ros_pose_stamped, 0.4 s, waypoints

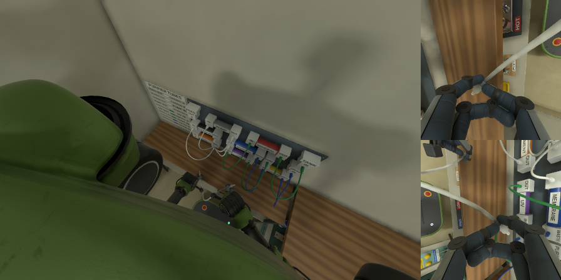R 262 15 979, 61 18 -77, 77 7 63, 0, tips 0 6 138, 12 18 147, -12 -20 98. L 274 223 799, 59 -4 -81, -80 15 -59, 0, tips 0 -6 137, 12 -20 147, -12 20 98. Base. Camera 93 26 1795, 43 24 -87, 48 -87 0
right_pose: {position: {x: 0.2624, y: 0.0148, z: 0.9789}, orientation: {x: 0.620, y: 0.707, z: 0.286, w: 0.181}}
right_gripper: {position: 0.0000}
right_thumb: {thumb_x: 0.0000, thumb_y: 0.0055, thumb_z: 0.1381}
right_index: {index_x: 0.0115, index_y: 0.0183, index_z: 0.1469}
right_middle: {middle_x: -0.0115, middle_y: -0.0200, middle_z: 0.0984}
left_pose: {position: {x: 0.2737, y: 0.2225, z: 0.7989}, orientation: {x: -0.616, y: 0.724, z: -0.216, w: 0.224}}
left_gripper: {position: 0.0000}
left_thumb: {thumb_x: 0.0000, thumb_y: -0.0061, thumb_z: 0.1370}
left_index: {index_x: 0.0115, index_y: -0.0198, index_z: 0.1469}
left_middle: {middle_x: -0.0115, middle_y: 0.0202, middle_z: 0.0980}
base: {forward: 0.0000, left: 0.0000, turn_left: 0.000}

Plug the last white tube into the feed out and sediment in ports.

right_pose: {position: {x: 0.2597, y: 0.0188, z: 0.9795}, orientation: {x: 0.620, y: 0.708, z: 0.285, w: 0.184}}
right_thumb: {thumb_x: 0.0000, thumb_y: 0.0224, thumb_z: 0.1262}
right_index: {index_x: 0.0115, index_y: -0.0083, index_z: 0.1344}
right_middle: {middle_x: -0.0115, middle_y: -0.0218, middle_z: 0.0976}
left_pose: {position: {x: 0.2713, y: 0.2255, z: 0.7987}, orientation: {x: -0.616, y: 0.723, z: -0.218, w: 0.224}}
left_thumb: {thumb_x: 0.0000, thumb_y: -0.0220, thumb_z: 0.1247}
left_index: {index_x: 0.0115, index_y: 0.0055, index_z: 0.1369}
left_middle: {middle_x: -0.0115, middle_y: 0.0216, middle_z: 0.0977}
base: {forward: -0.0466, left: 0.0681, turn_left: 0.002}
